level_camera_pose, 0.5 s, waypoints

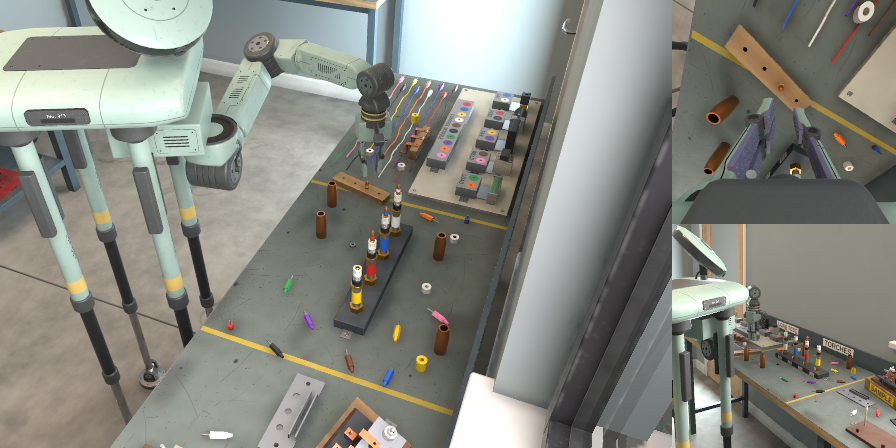R 93 900 1307, 0 100 0, 99 0 14, 24. Base. Camera 1854, 0 64 77, 100 0 0
R523725577500600500599500514024 B500500500

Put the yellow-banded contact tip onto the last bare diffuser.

R522733582500600500593500536024
